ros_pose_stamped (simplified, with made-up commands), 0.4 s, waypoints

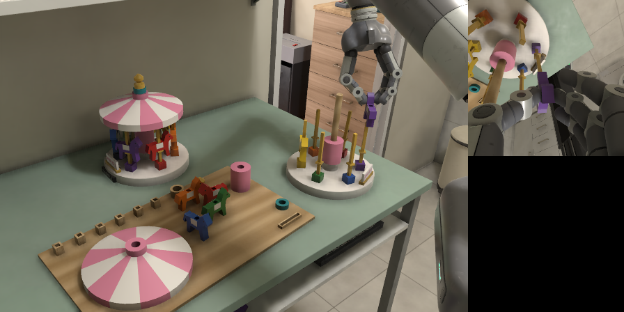R 305 -497 224, -24 24 -94, -94 -31 16, 11, tips 0 -18 176, 30 25 178, 0 17 180, -30 25 178. Base. Camera 273 569 635, 29 -82 -50, -94 -34 1
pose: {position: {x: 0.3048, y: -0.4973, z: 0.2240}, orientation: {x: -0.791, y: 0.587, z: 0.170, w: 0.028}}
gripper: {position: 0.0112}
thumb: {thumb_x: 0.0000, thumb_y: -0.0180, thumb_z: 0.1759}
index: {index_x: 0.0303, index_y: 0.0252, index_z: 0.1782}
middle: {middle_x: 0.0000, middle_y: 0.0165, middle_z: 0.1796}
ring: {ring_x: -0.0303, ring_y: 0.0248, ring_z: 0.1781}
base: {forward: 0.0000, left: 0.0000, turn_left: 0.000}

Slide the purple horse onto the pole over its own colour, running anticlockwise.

pose: {position: {x: 0.3075, y: -0.5050, z: 0.1700}, orientation: {x: -0.792, y: 0.585, z: 0.171, w: 0.023}}
gripper: {position: 0.0000}
thumb: {thumb_x: 0.0000, thumb_y: -0.0117, thumb_z: 0.1735}
index: {index_x: 0.0303, index_y: 0.0251, index_z: 0.1782}
middle: {middle_x: 0.0000, middle_y: 0.0078, middle_z: 0.1767}
ring: {ring_x: -0.0303, ring_y: 0.0256, ring_z: 0.1780}
